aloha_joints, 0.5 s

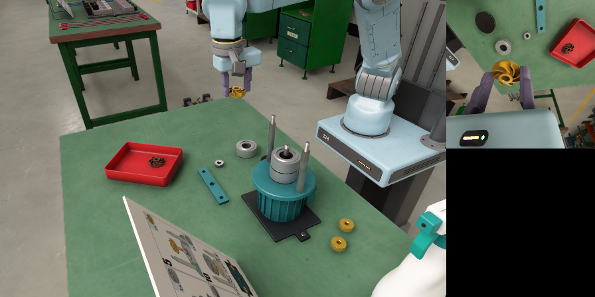R joints -28 35 -43 73 -6 96 47, 619 39 1064, -1 0 -100, 100 1 -1, 44. Torso joints 452. Camera 901 626 1364, -33 -74 -58, -90 43 -2
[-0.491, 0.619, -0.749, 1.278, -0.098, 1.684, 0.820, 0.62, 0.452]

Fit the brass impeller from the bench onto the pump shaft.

[-0.688, 0.645, -0.773, 1.171, -0.125, 1.802, 0.985, 0.49, 0.452]
